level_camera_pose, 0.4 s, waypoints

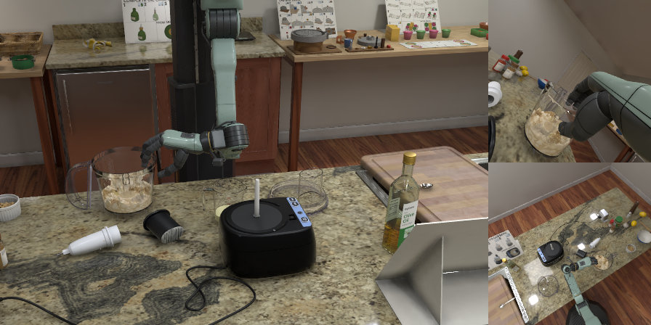R -262 725 1445, -65 76 2, -76 -65 3, 37, tips 20 28 148, 27 84 150, 5 85 150, -16 85 145. Base. Camera 873, 0 44 90, 100 -1 0
R434681611435576502424435503037t500500500i500500500m500500500r500500500 B500500500

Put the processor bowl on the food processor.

R434687611435576502424435503038
